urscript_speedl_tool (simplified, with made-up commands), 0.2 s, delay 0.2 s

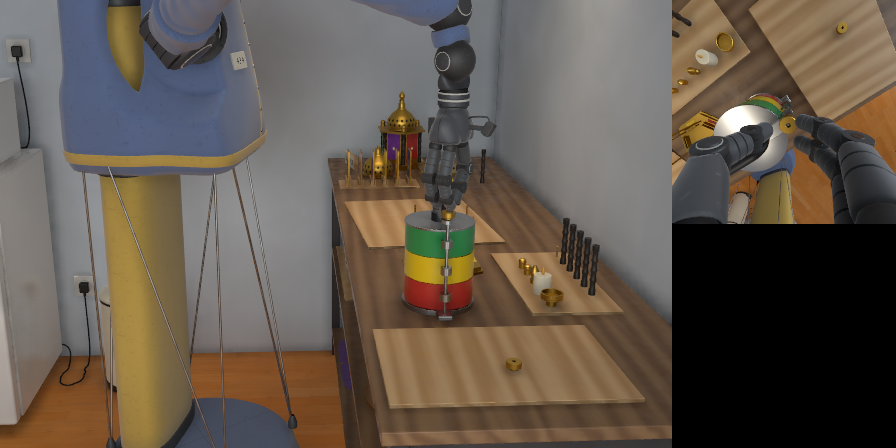R 222 423 1585, 0 100 -1, -58 -1 -81, 27, tips 0 -26 177, 15 24 178, -15 24 178. Base. Camera 677, 0 29 96, 100 0 0

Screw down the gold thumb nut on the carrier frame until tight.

speedl(in_tool([0.002, 0.004, 0.041, 0.00, 0.00, 0.00]), a=5)
rq_move(209)
set_thumb([0.000, 0.000, 0.000])
set_index([0.000, 0.000, 0.000])
set_middle([0.000, 0.000, 0.000])
set_base([0.000, 0.000, 0.00])
